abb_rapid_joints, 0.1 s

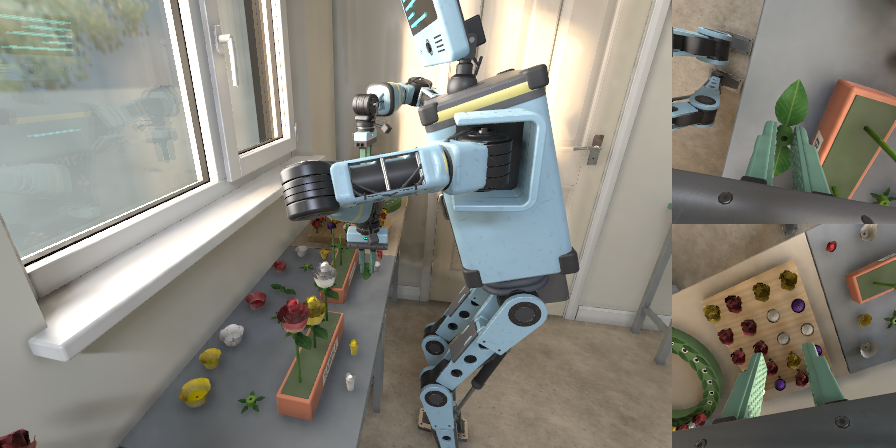R joints 145 59 -116 128 -73 84 -107, 366 -261 309, -1 -1 -100, 15 99 -1, 36. L joints 105 31 -116 132 67 -72 23, 289 112 95, 1 -1 -100, 99 11 1, 15. Torso joints 464. Base. Camera 135 946 590, 26 -89 -39, -96 -27 -3
T_ROB_R: MoveAbsJ [144.8,58.8,-116.4,128.5,-72.9,83.6,-107.2], vmax, fine, tool0;
T_ROB_R: g_MoveTo 36.0;
T_ROB_L: MoveAbsJ [105.3,30.6,-116.4,132.5,67.0,-71.6,22.9], vmax, fine, tool0;
T_ROB_L: g_MoveTo 15.2;
Set_torso [463.8];
Set_base [0.0,0.0,0.0];

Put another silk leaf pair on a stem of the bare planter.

T_ROB_R: MoveAbsJ [144.6,58.8,-116.5,128.4,-73.1,83.4,-107.2], vmax, fine, tool0;
T_ROB_L: MoveAbsJ [108.3,27.4,-111.3,131.1,74.4,-74.2,31.5], vmax, fine, tool0;
T_ROB_L: g_MoveTo 11.5;
Set_torso [464.7];
Set_base [0.1,-0.1,0.0];
